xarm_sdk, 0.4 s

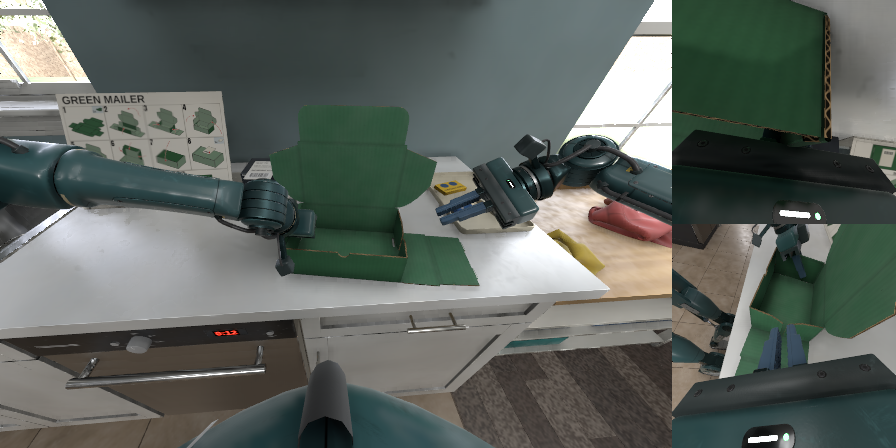R 444 -218 1038, 5 85 -52, 91 17 38, 10. L 507 76 946, 61 -8 -79, 12 99 0, 9. Base. Head -2 40. Camera 113 -2 1297, 77 -2 -64, -3 -100 0
right.set_servo_cartesian([444.4, -218.0, 1037.8, 144.2, -49.9, 129.7])
right.set_gripper_position(76)
left.set_servo_cartesian([507.3, 75.8, 945.9, 180.0, 37.7, 172.9])
left.set_gripper_position(69)
base.move(0.0, 0.0, 0.0)
head.move(-1.8, 39.9)

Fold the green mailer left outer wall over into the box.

right.set_servo_cartesian([439.6, -269.7, 1026.2, 152.7, -25.0, 141.0])
right.set_gripper_position(0)
left.set_servo_cartesian([508.1, 74.8, 938.8, 180.0, 38.3, 172.9])
left.set_gripper_position(0)
head.move(-1.6, 39.8)
